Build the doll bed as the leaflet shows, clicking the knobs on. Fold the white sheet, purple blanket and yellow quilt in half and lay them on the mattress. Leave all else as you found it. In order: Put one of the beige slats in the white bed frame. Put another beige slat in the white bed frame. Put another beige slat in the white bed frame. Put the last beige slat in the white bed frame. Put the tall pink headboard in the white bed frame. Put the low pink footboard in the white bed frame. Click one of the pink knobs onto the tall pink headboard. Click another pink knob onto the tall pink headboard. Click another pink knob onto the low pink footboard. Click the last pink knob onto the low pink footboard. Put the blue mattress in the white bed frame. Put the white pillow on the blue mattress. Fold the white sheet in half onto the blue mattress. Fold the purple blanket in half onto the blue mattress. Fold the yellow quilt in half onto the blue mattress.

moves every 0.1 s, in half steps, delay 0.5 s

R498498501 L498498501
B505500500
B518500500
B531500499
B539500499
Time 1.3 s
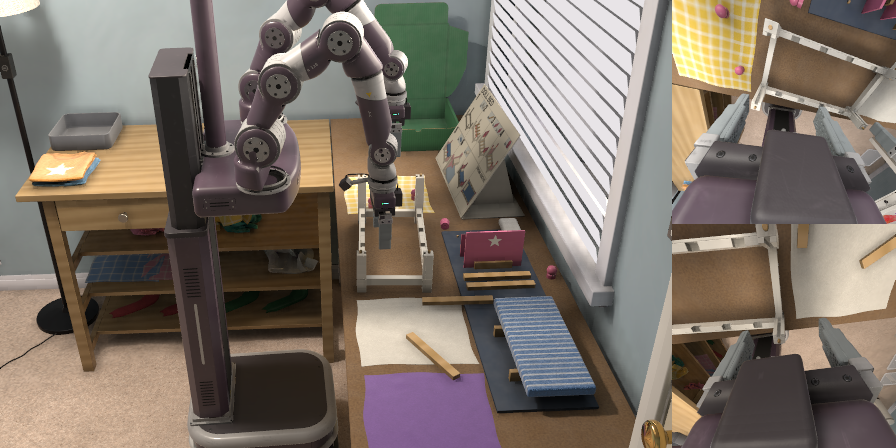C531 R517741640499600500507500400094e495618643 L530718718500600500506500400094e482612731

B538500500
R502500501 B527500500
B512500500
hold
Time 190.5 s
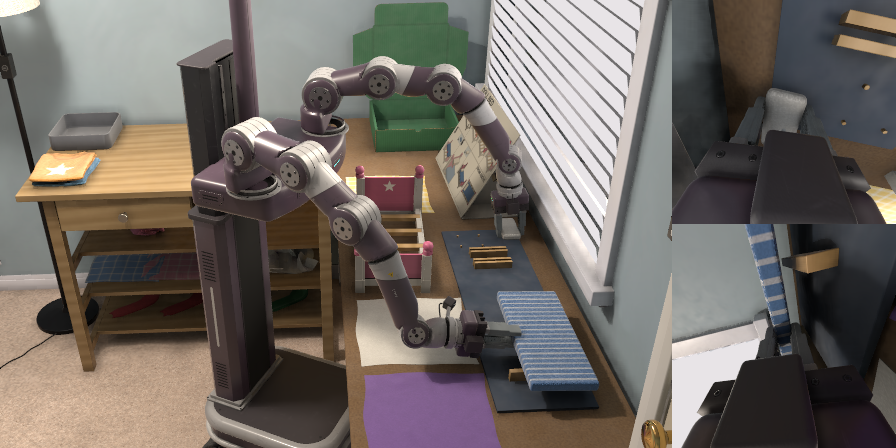C531 R589768573599514503486599500022e500703596 L613780704511599500401511499052e561671712

R492452500 L487438501
R491450502 L485434500
R492448500 L484434500
R492448500 L484434500
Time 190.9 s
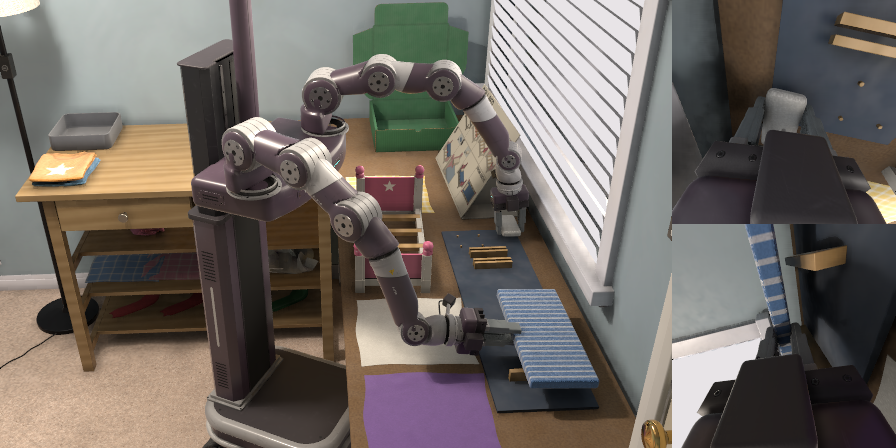C531 R588765573599514503486599500022e500701596 L613777704511599500401511499052e560668713

R491450502 L486436498
R492448500 L486434498
R492450500 L484434500
R492450500 L484436500
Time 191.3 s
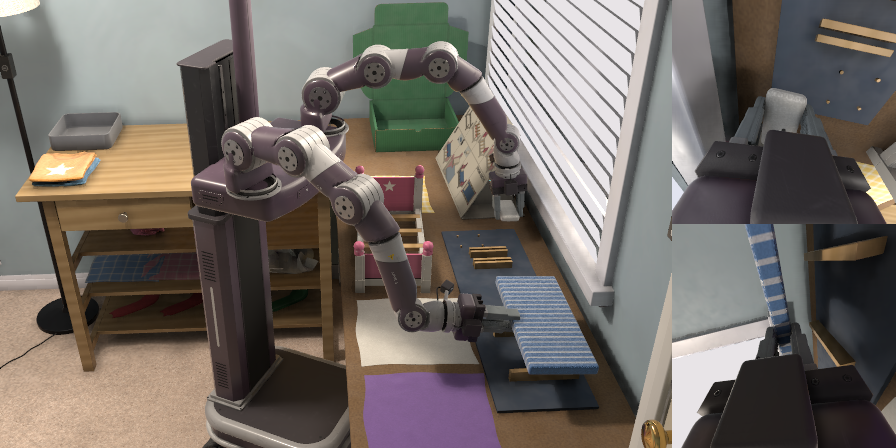C531 R587755573599514503486599500022e501690595 L610764704511599500401511499052e558656713

R492448500 L485436500
R492450500 L486436498
R492454500 L486440498
R494462500 L488450499
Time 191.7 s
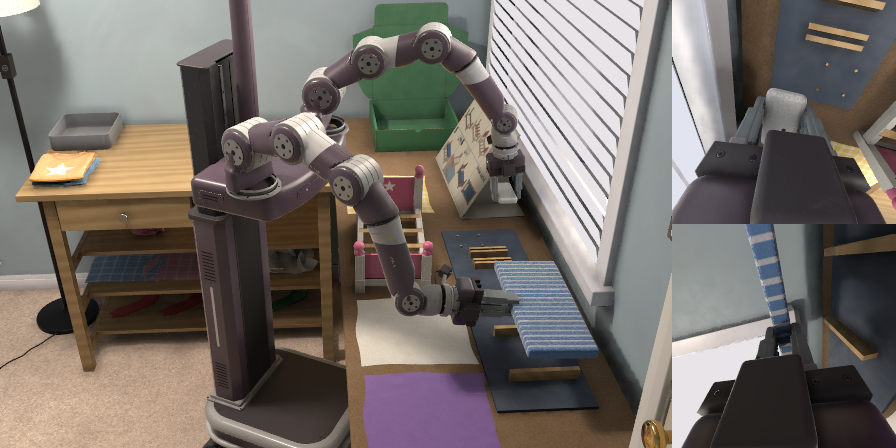C531 R585744573599514503486599500022e501678594 L608749704511599500401511499052e553644713

R496472501 L492464500
R498482501 L496478501
R498490501 L498490501
hold
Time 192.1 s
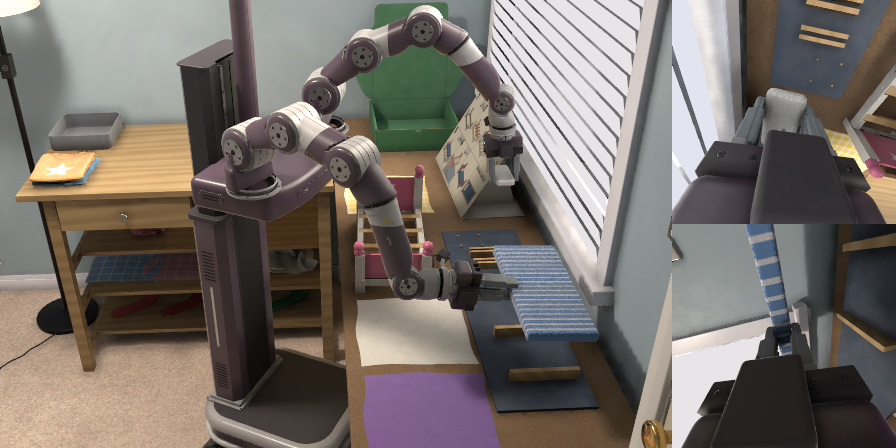C531 R583734573599514503486599500022e499668594 L605736703511599500401511499052e547633714

hold
B498499503
B491494511
B480488524
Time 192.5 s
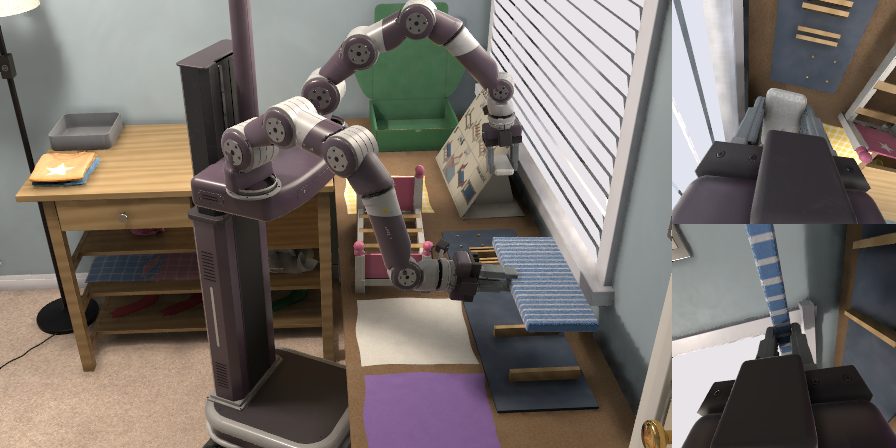C531 R583729573599514503486599500022e498662594 L603729703511599500401511499052e543628714

B470482536
B463476546
B456471554
B450467561
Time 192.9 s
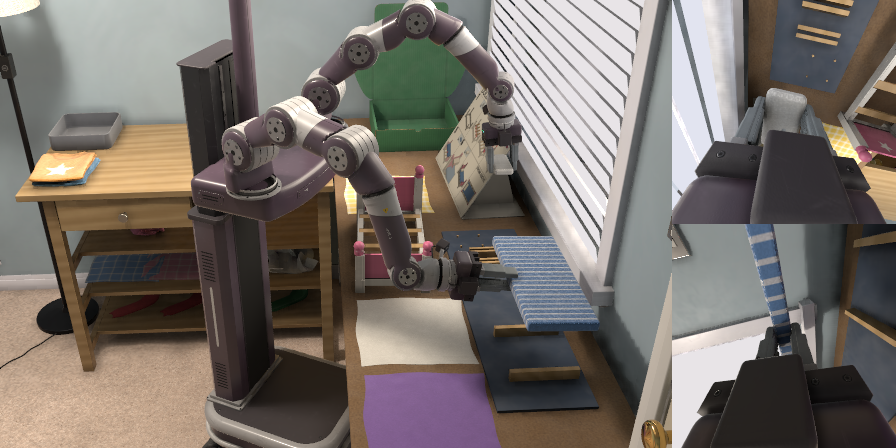C531 R583729574599514504486599500022e498662594 L603729704511599500401511498052e543628715

B448465565
B448465567
B448465566
R502500499 B449466563
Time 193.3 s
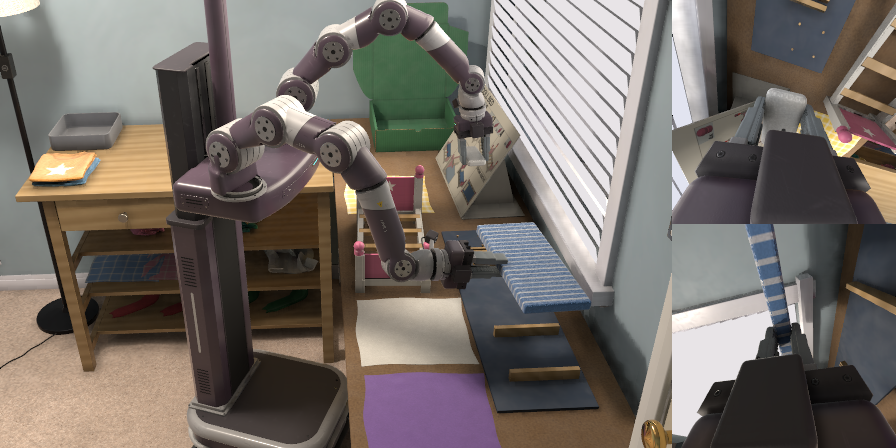C531 R579729589598514516486599498022e493662598 L583729721511599501402511486052e526628722

R499496498501500498500 B455471556
B461475548
B468480539
R500500500 B478487527
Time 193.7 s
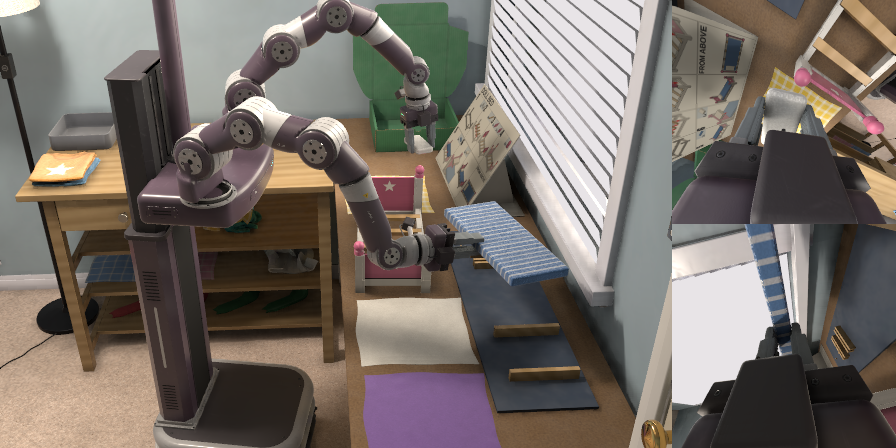C531 R570729612593514535487599496022e484662604 L548729742510599503406511467052e492628732

B488493515
hold
hold
hold
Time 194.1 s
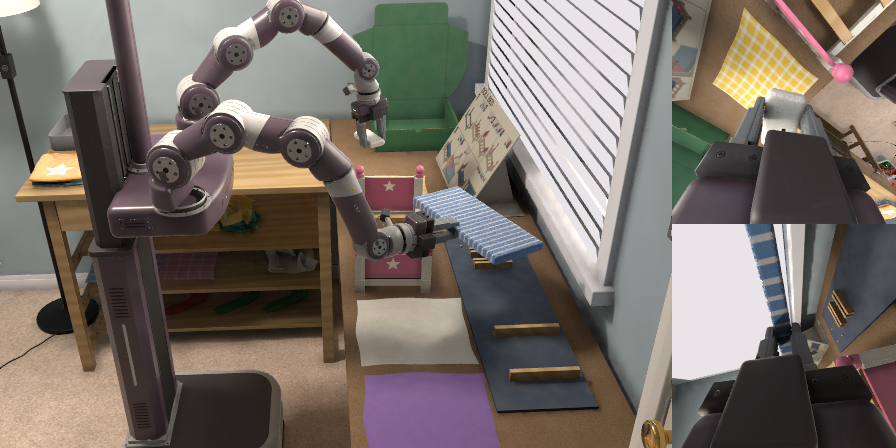C531 R559729628586513549488599494022e475663607 L516729753510599505413511452052e461629735

hold
hold
hold
L498498499
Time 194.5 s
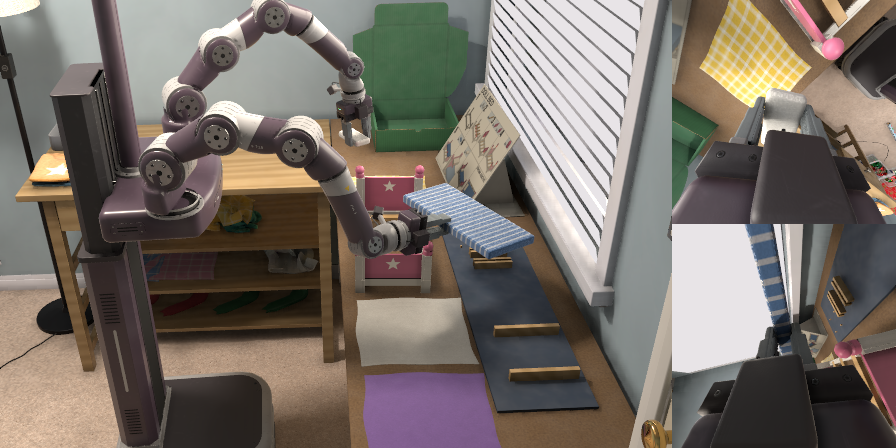C531 R556729632584514553488599494022e472663608 L508729755509599506415511449052e451629735

hold
hold
hold
R489496509500504500500
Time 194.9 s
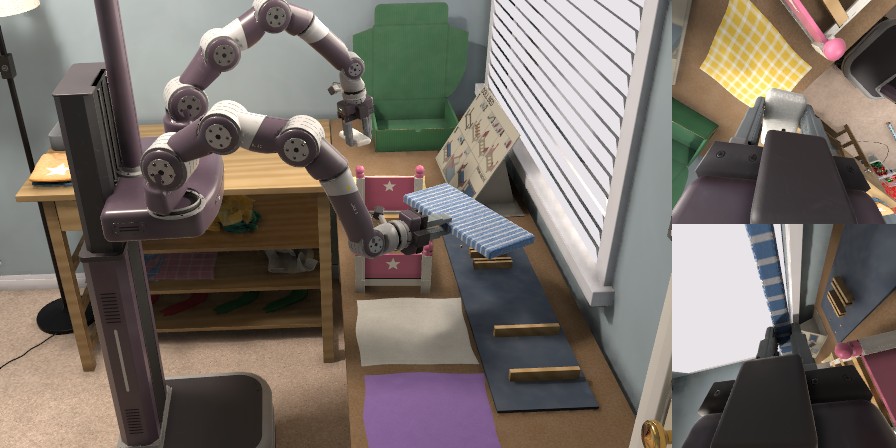C531 R556729632584513553488599493022e472662608 L508729755509599506415511449052e451628735

R480498521500508500500
R469498537501510498500
R462498550501514498500
R456498556500518500500
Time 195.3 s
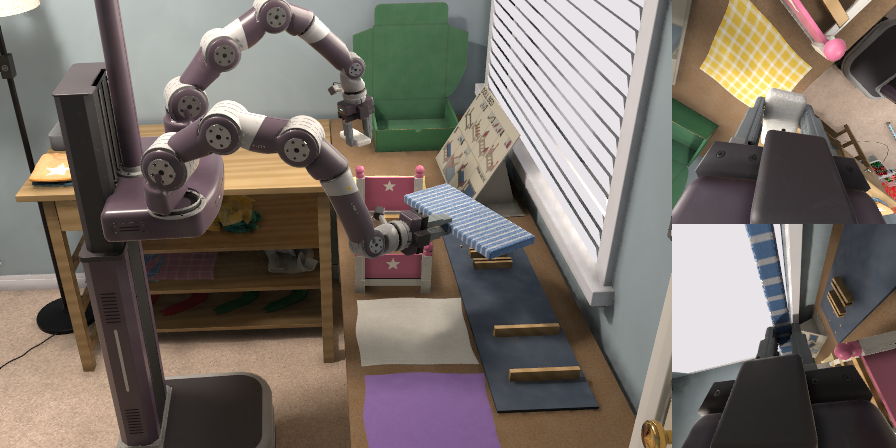C531 R556729632584514553488599493022e472662608 L509729755509599505415511449052e451628735

R453498558500518500500
R451498559500518500500
R451498559501518498500
R451498559501518498500
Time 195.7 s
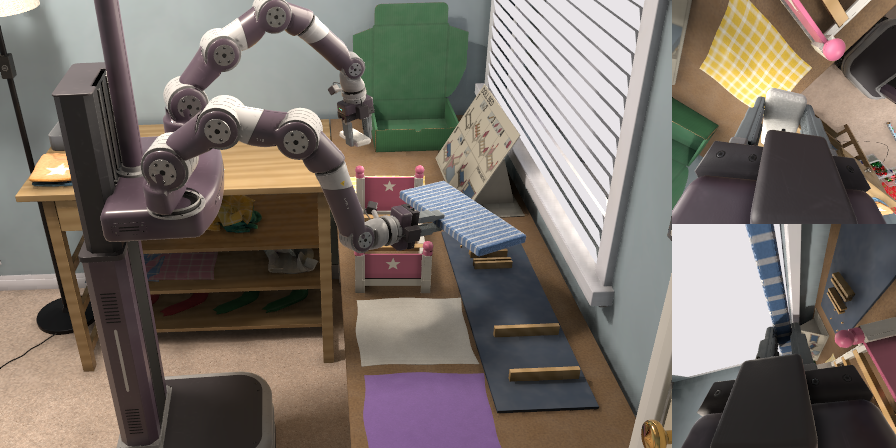C531 R551729638587513547488599494022e471660613 L509729755509599506415511449052e451628735

R451498559500518500500
R453498558500518500500
R451498559501518498500
R451498559501518498500
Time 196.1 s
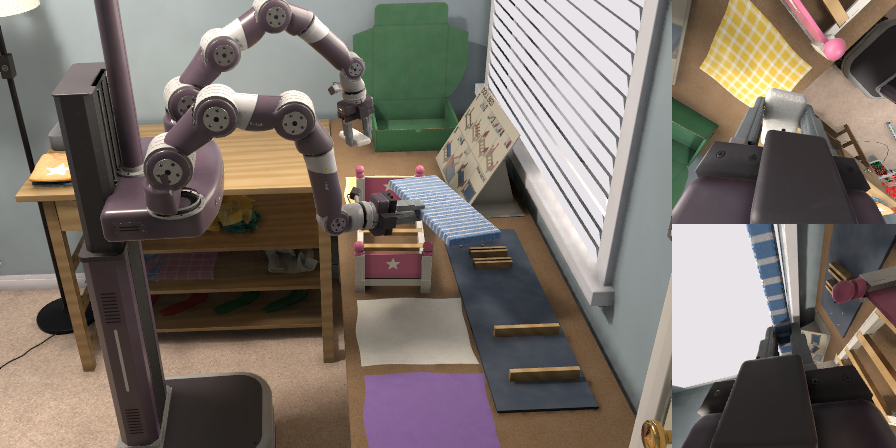C531 R541729651593514534487599496021e468656627 L509729755509599505415511449052e451628735

R451498559500518500500
R451498559502518501500
R451498557502518499500
R455498552501516498500
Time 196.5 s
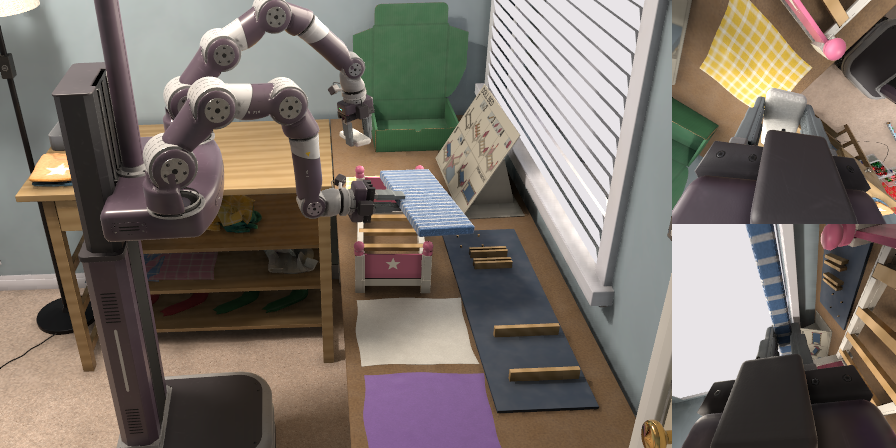C531 R531729664597514521486599498021e462654645 L509729755509599505415511449052e451628735

R461498543500514500500
R473498530500508500500
R483500518500504500500
R492498506
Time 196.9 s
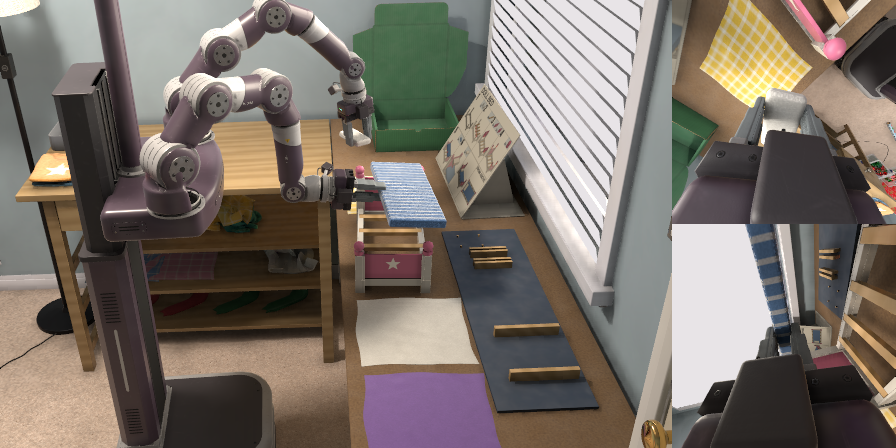C531 R521729677599514507486599500021e453654662 L509729756509599505415511449052e451628735

hold
R498498499
hold
hold
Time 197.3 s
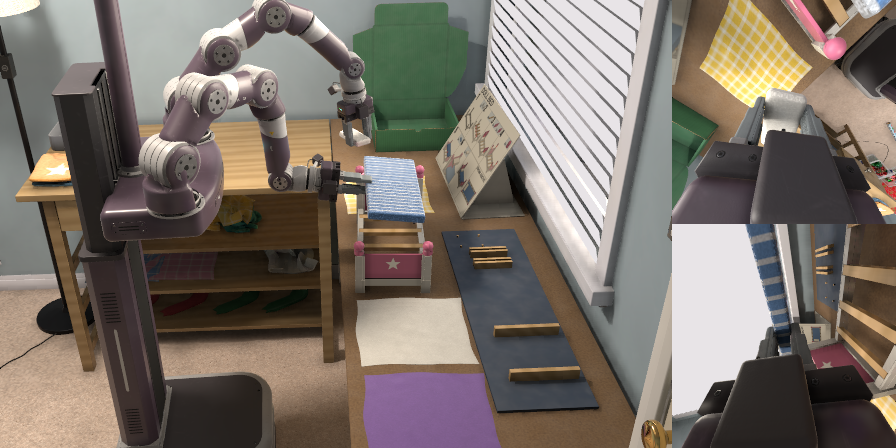C531 R514729685599514498486599501021e444655673 L509729756509599505415511449052e451628735

hold
hold
hold
R499498496
hold
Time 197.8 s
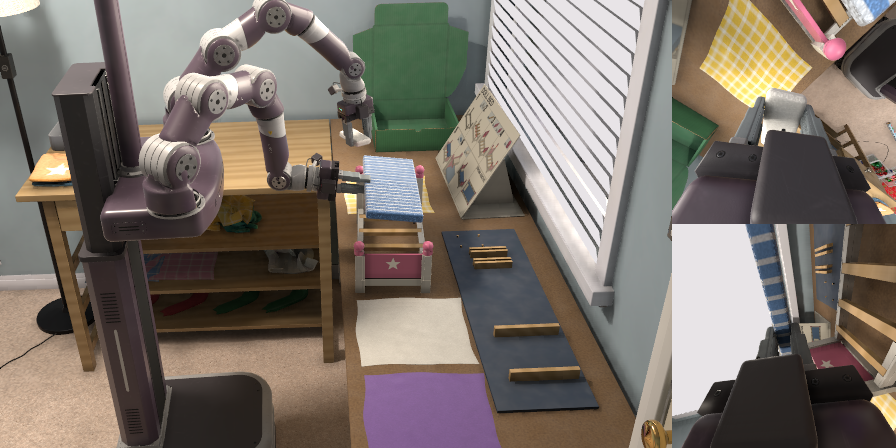C531 R513729686599514498486599501021e443656674 L509729756509599505415511449052e451628735

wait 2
R498498499501502498500
R499502502501504498500
R501506502500504500500
R500508500
R498510499
R498510499
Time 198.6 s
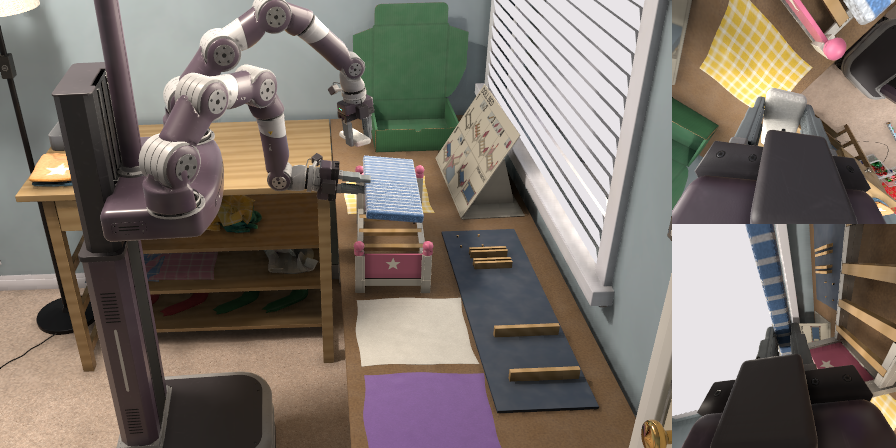C531 R513729686599514498486599501021e443656674 L509729756509599505415511449052e451628735

R499508498
R499508498
R499510498
R497510497
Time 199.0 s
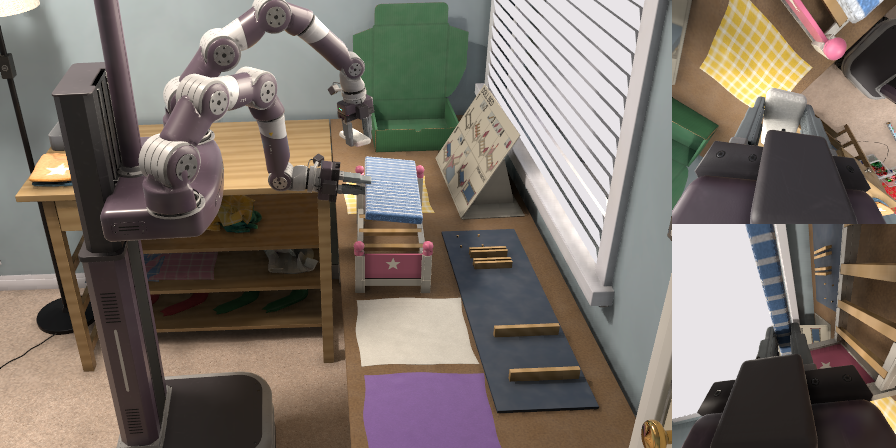C531 R514731686599514495486599501021e443657675 L509729756509599505415511449052e451628735

R497508497
R498508499
R498510499
R499510498
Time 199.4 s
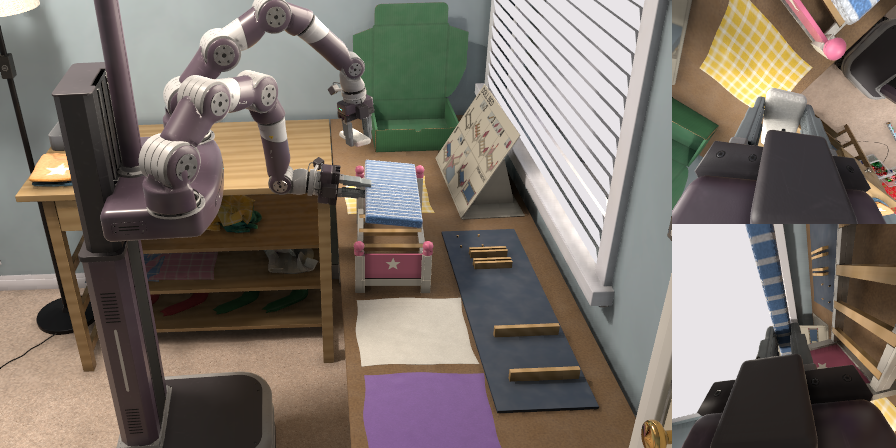C531 R514733687599514495486599501021e443660675 L509729756509599505415511449052e451628735

R499508498
R497508497
R497510497
R499510498
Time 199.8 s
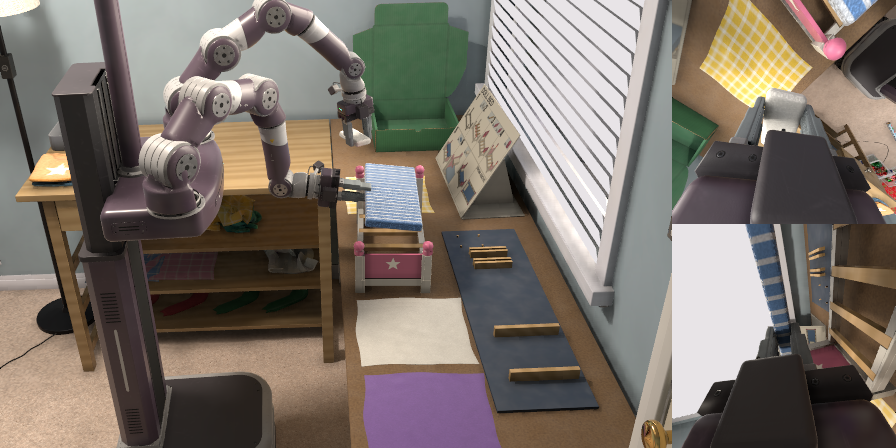C531 R514736687599514495486599501021e444662676 L509729756509599505415511449052e451628735

R499508498
R499508498
R498510499
R498508499
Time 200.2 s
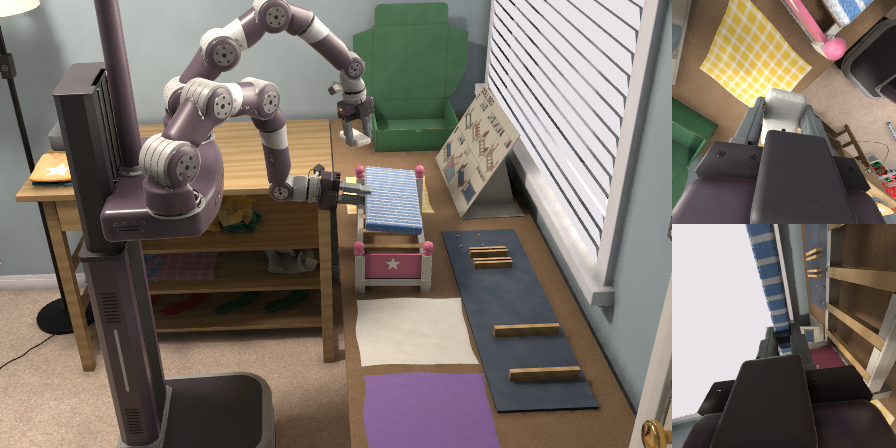C531 R514738687599514495486599501021e444664676 L509729756509599505415511449052e451628735

R497508497
R497510497
R499510498
R499508498
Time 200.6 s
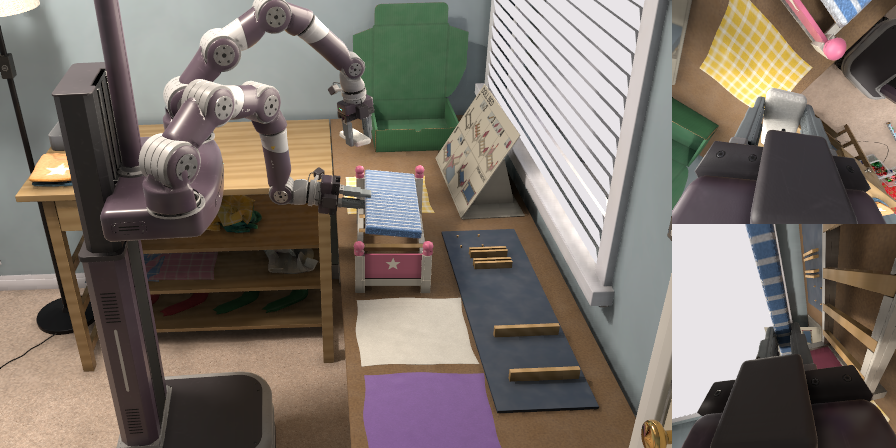C531 R514741687599514495486599501021e444667676 L509729756509599505415511449052e451628735

R499508498
R498510499
R498510499
R497508497
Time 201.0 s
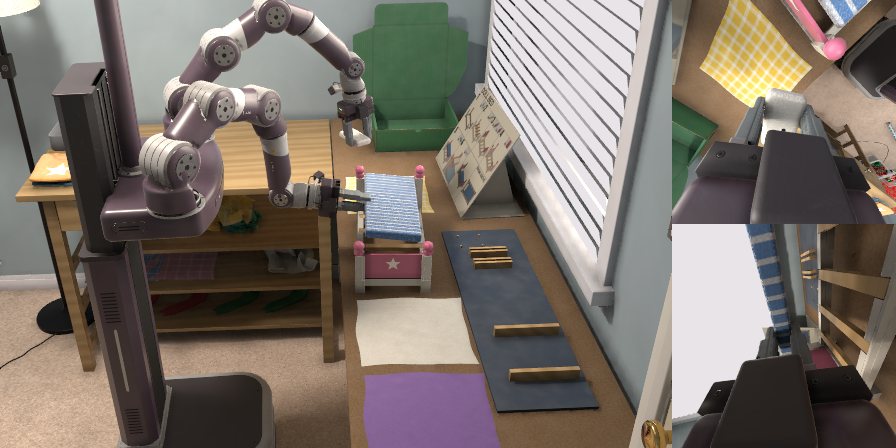C531 R514743687599514495486599501021e444669677 L509729756509599505415511449052e451628735

R497508497
R499510498
R499510498
R499508498
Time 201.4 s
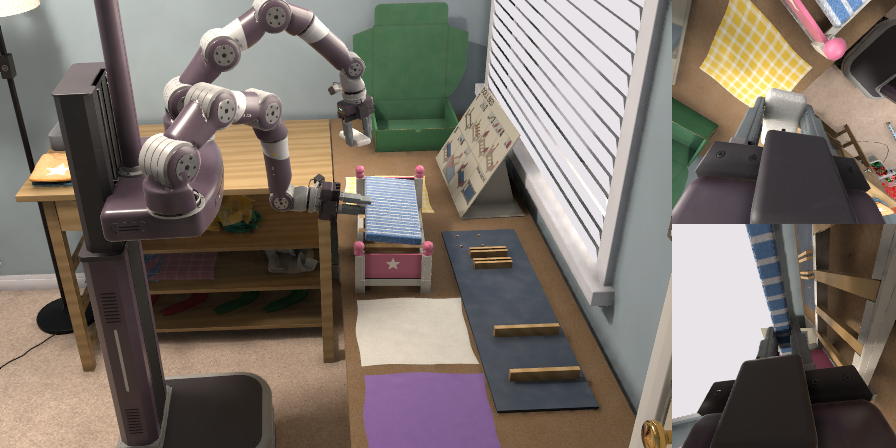C531 R514746687599514495486599501021e445672677 L509729756509599505415511449052e451628735

R498508499
hold
hold
R499498498
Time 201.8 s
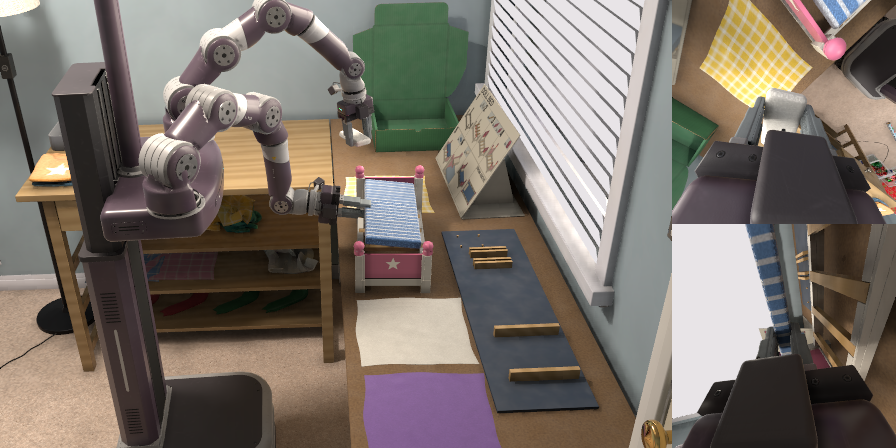C531 R514748687599514495486599501021e445674677 L509729756509599505415511449052e451628735

hold
hold
R499500498
R501506498500502500500
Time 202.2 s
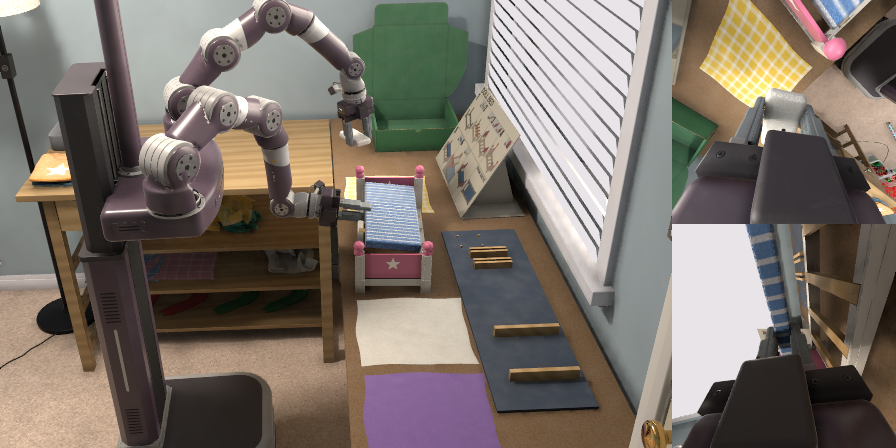C531 R514750687599514495486599501021e445676677 L509729756509599505415511449052e451628735

R501508498
R500510500502500501500
R500508500501500502500
R499508498
R499510498
R499510498
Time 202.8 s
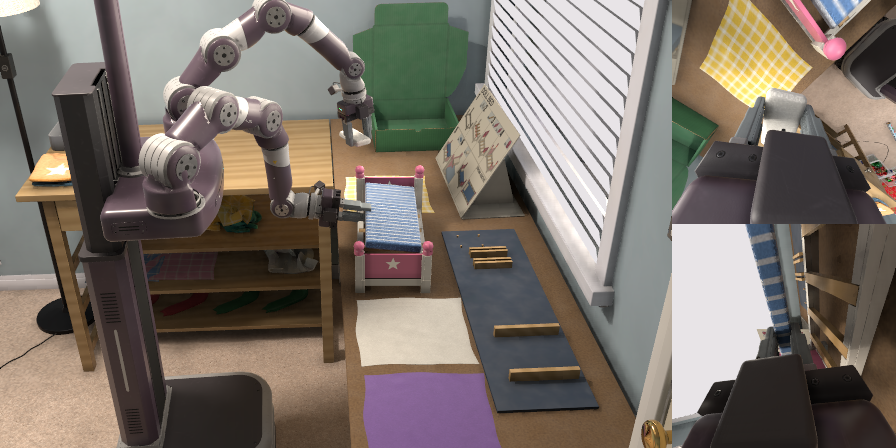C531 R514751687599514495486599501021e445677677 L509729756509599505415511449052e451628735

R498508499499500502500
R498510499
R499510498501500502500
R497510497
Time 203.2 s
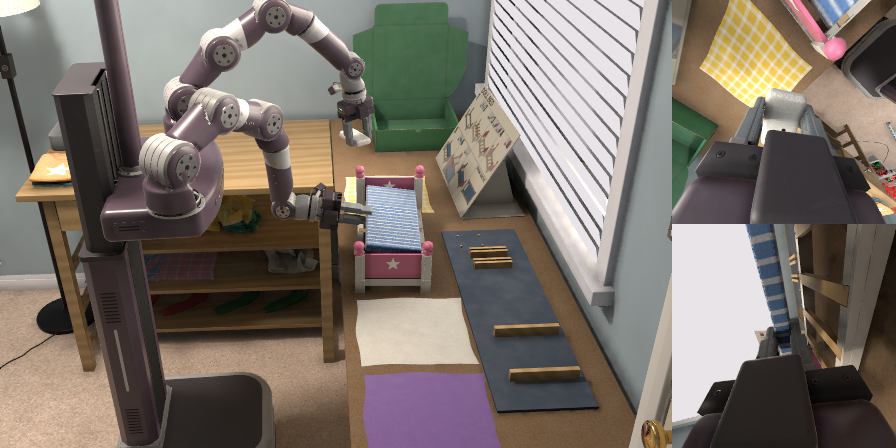C531 R514754687599515494485599502021e445679678 L509729756509599505415511449052e451628735

R497510497
R499510498499500502500
R499508498
R498508499
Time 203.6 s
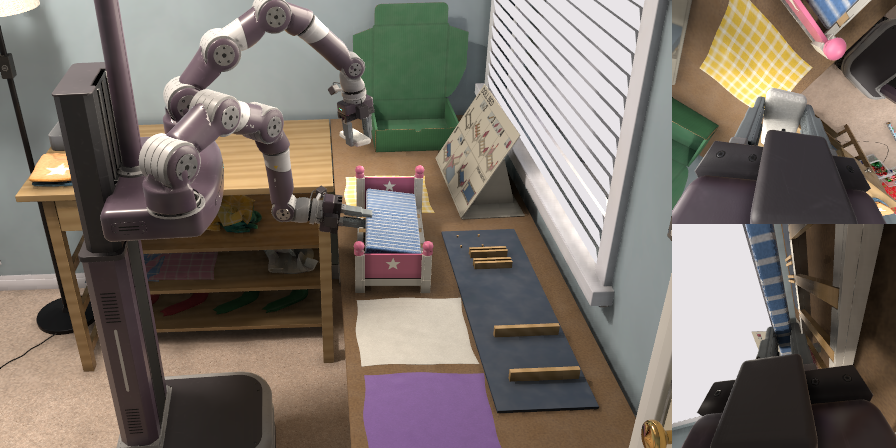C531 R514756687599516494484599501021e445681678 L509729756509599505415511449052e451628735

R498510499
R499510498
R499508498
R499508498
